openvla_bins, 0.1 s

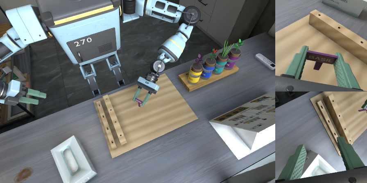R -422 31 701, 59 26 76, 78 -44 -45, 56. L 7 53 865, -47 88 1, -82 -43 38, 45. Base. Camera 841, -7 -58 -81

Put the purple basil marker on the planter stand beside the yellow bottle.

128 128 128 128 128 128 130 144 119 134 127 119 116 97 128 128 128
